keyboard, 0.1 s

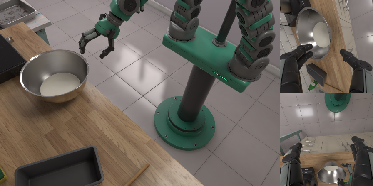R -21 481 902, 0 100 0, 68 0 -73, 126, tips 0 -75 146, 12 74 147, -12 74 147. L -149 567 663, -54 81 -20, 76 58 30, 72, tips 0 45 146, 12 -44 146, -12 -44 146. Camera 751, 5 77 63, 100 -6 0

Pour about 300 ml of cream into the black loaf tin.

L> a1 f1
